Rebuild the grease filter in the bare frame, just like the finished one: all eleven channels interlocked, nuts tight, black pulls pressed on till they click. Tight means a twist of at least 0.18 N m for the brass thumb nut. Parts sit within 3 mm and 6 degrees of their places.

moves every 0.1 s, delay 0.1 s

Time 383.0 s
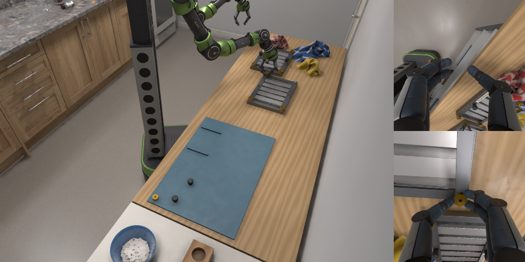C543 R604742643500600500405500532015t500483645i512516646m488516647e511683608 L576719770500600499600500503030t500524645i512477646m488477647e492687718

R498498499500508500500
R498498499500516500500
R498498499500523500500
R498498499500527500500
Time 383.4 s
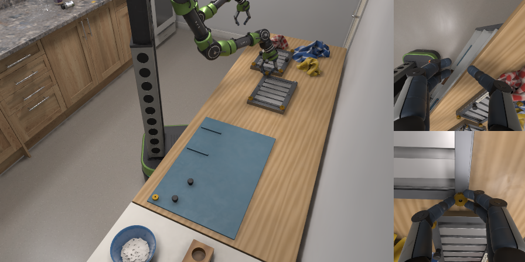C543 R604742643500600500407500538014t500484645i512516646m488515646e511682608 L576719770500600499600500503030t500524645i512477646m488477647e492687718

R498498499500528499500
R498498499500528499500
R498498499500521499500
R499498499500513500500
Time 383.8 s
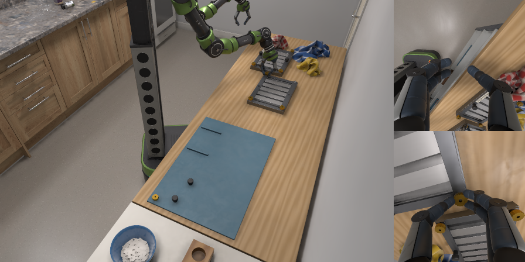C543 R604742643500600500422500562014t500484645i512516646m488515646e514680611 L576719770500600499600500503030t500524645i512477646m488477647e492687718

hold
hold
hold
hold
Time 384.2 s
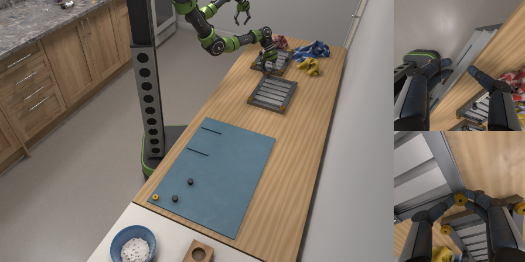C543 R604742643500600500429500571014t500484645i512516646m488515646e516679612 L576719770500600499600500503030t500524645i512477646m488477647e492687718

R499498499500512500500
R498498499500524500500
R498498499500534500500
R498498499500538500500
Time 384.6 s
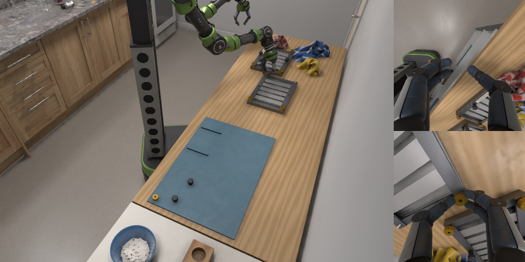C543 R604742643500600500440500580014t500484645i512516646m488515646e518678613 L575719770500600499600500503030t500524645i512477646m488477647e492687718

R498498499500539500500
R498498499500539500500
R498498499500540500500
R498498499499538500500
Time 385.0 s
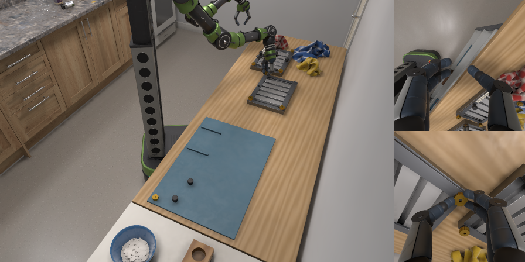C543 R603742643500600501482499598014t500484645i512516646m488515646e526671618 L576719769500600499600500503030t500524645i512477646m488477647e492687718

R498498499499528500500
hold
R499498499500507500500
hold
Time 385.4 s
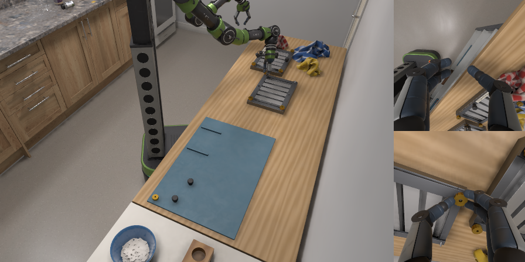C543 R603742643500600500505500600014t500484645i512516646m488515646e530667619 L576719770500600499600500503030t500524645i512477646m488477647e492687718

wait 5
R499497500
hold
hold
R499497500500512500500
R499497500500524500500
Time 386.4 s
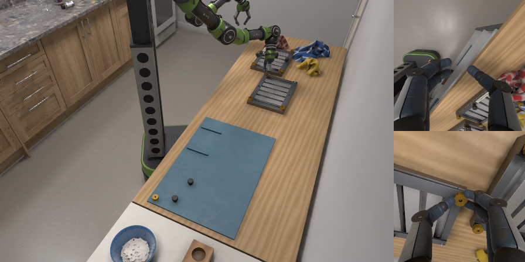C543 R603742643500600500507500600014t500484645i512516646m488515646e531666619 L576719769500600499600500503030t500524645i512477646m488477647e492687718

R499497500500535500500
R499497500500537500500
R499497499500529500500
hold
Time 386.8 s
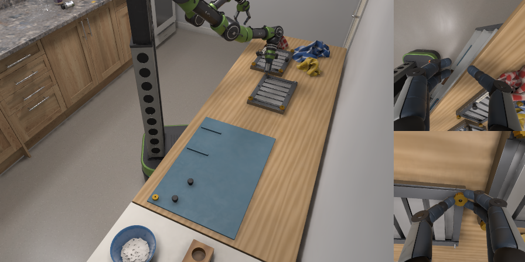C543 R603742643500600500535500594014t500484645i512516646m488515646e536661621 L576719769500600499600500503030t500524645i512477646m488477647e492687718

hold
hold
hold
hold
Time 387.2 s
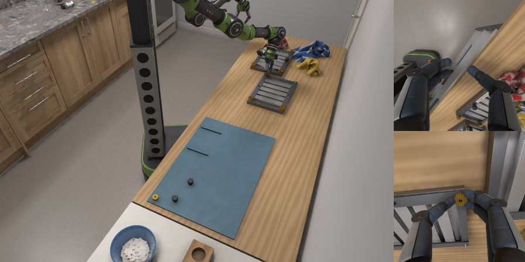C543 R603742643500600500548500588014t500484645i512516646m488515646e538658621 L576719770500600499600500503030t500524645i512477646m488477647e492687718

R498497499500501500500t500518492i500485494m500484494
Rt500506498i500495498m500495498
Rt500499500i500501500m500501500
R498497499500497500500t500498500i500502500m500502500
R499498499500476500500t500497500i500503500m500503500
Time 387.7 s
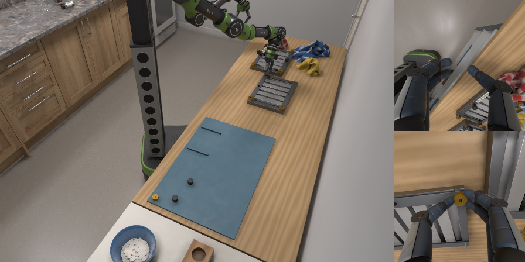C543 R603742643500600500548500588019t500481645i512518646m488517647e538658621 L576719770500600499600500503030t500524645i512477646m488477647e492687718

R499499499500452500500t500497500i500504500m500504500
R499500499500432500500t500495500i500505500m500506500
R499499498500423500500t500495500
R499498497499419499500t500495500m500503500
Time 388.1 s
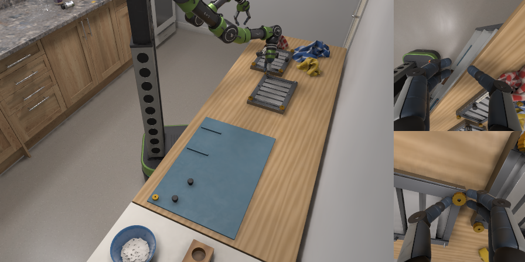C543 R604742644500600501503499600028t500477645i512522646m488522647e532665620 L575719770500600499600500503030t500524645i512477646m488477647e492687718

R498498497499418499500t500499500
R499499497499418498500
R499499498499422498500
R500499498499443498500t500501500
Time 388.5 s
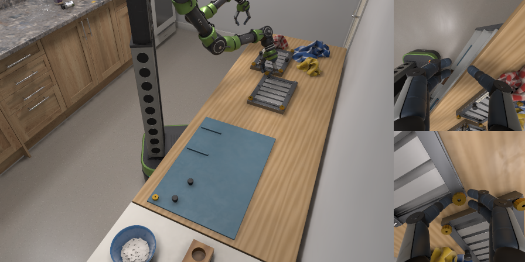C543 R603742644498600501425498566032t500475645i512523647m488524647e518678613 L575719770500600499600500503030t500524645i512477646m488477647e492687718

R500498498500466498500
R500499499
hold
hold
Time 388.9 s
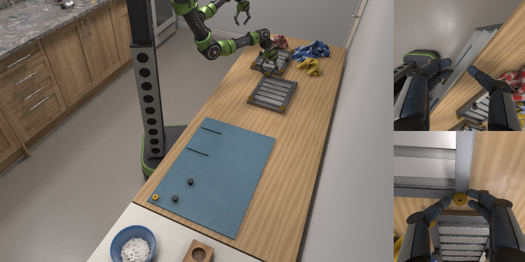C543 R604741644500600500405500532031t500475645i512523647m488524647e511682608 L575719770500600499600500503030t500524645i512477646m488477647e492686718

hold
R499500499
R500501498t500504500i500496500m500495500
Rt500505500i500495500
Rm500495500
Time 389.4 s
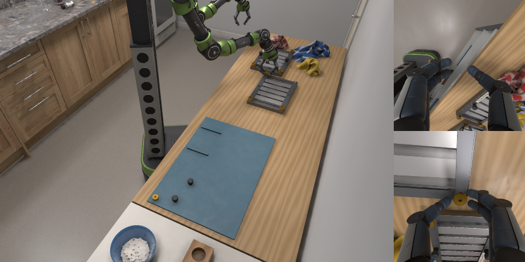C543 R604742644500600500405500532027t500477645i512522647m488522647e511682608 L575719770500600499600500503030t500524645i512477646m488477647e492687718

Rt500505500i500495500m500495500
R499499499t500505500i500495500m500499500
Ri500495500
Rt500504499i500497499m500495499
